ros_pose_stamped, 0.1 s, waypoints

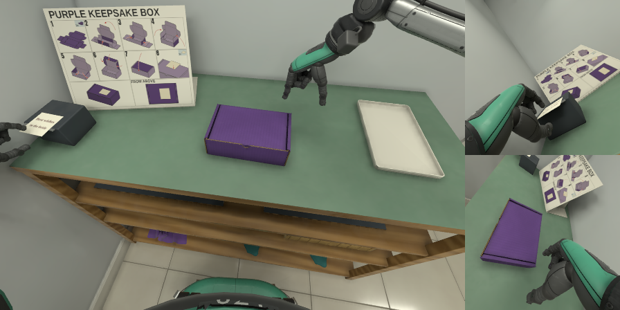R 572 -156 142, -8 -15 -99, 47 86 -17, 59, tips 15 -5 124, 15 94 127, 6 43 74, -10 40 66, -21 39 59. L 448 579 81, 80 -10 -59, -59 7 -81, 22, tips 15 -21 124, 15 -72 126, 6 -43 74, -10 -40 66, -21 -39 60. Base. Head 3 47. Camera 119 5 470, 61 3 -79, 5 -100 0
right_pose: {position: {x: 0.5717, y: -0.1564, z: 0.1422}, orientation: {x: -0.248, y: -0.965, z: 0.083, w: 0.022}}
right_gripper: {position: 0.0588}
right_thumb: {thumb_x: 0.0149, thumb_y: -0.0050, thumb_z: 0.1245}
right_index: {index_x: 0.0151, index_y: 0.0943, index_z: 0.1269}
right_middle: {middle_x: 0.0061, middle_y: 0.0433, middle_z: 0.0743}
right_ring: {ring_x: -0.0101, ring_y: 0.0402, ring_z: 0.0662}
right_little: {little_x: -0.0210, little_y: 0.0395, little_z: 0.0595}
left_pose: {position: {x: 0.4483, y: 0.5788, z: 0.0810}, orientation: {x: -0.591, y: 0.668, z: -0.340, w: 0.298}}
left_gripper: {position: 0.0216}
left_thumb: {thumb_x: 0.0152, thumb_y: -0.0211, thumb_z: 0.1241}
left_index: {index_x: 0.0155, index_y: -0.0720, index_z: 0.1256}
left_middle: {middle_x: 0.0059, middle_y: -0.0433, middle_z: 0.0739}
left_ring: {ring_x: -0.0097, ring_y: -0.0401, ring_z: 0.0658}
left_little: {little_x: -0.0212, little_y: -0.0392, little_z: 0.0596}
base: {forward: 0.0000, left: 0.0000, turn_left: 0.000}
head: {pan: 0.050, tilt: 0.822}

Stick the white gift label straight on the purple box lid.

right_pose: {position: {x: 0.5718, y: -0.1570, z: 0.1418}, orientation: {x: -0.247, y: -0.965, z: 0.084, w: 0.017}}
right_gripper: {position: 0.0591}
right_thumb: {thumb_x: 0.0150, thumb_y: -0.0050, thumb_z: 0.1245}
right_index: {index_x: 0.0150, index_y: 0.0985, index_z: 0.1252}
right_middle: {middle_x: 0.0061, middle_y: 0.0432, middle_z: 0.0736}
right_ring: {ring_x: -0.0101, ring_y: 0.0402, ring_z: 0.0657}
right_little: {little_x: -0.0214, little_y: 0.0396, little_z: 0.0589}
left_pose: {position: {x: 0.4698, y: 0.5735, z: 0.0804}, orientation: {x: -0.589, y: 0.665, z: -0.346, w: 0.304}}
left_gripper: {position: 0.0160}
left_thumb: {thumb_x: 0.0152, thumb_y: -0.0242, thumb_z: 0.1241}
left_index: {index_x: 0.0155, index_y: -0.0660, index_z: 0.1256}
left_middle: {middle_x: 0.0059, middle_y: -0.0441, middle_z: 0.0746}
left_ring: {ring_x: -0.0098, ring_y: -0.0402, ring_z: 0.0664}
left_little: {little_x: -0.0214, little_y: -0.0386, little_z: 0.0591}
base: {forward: 0.0001, left: 0.0001, turn_left: 0.001}
head: {pan: 0.052, tilt: 0.822}
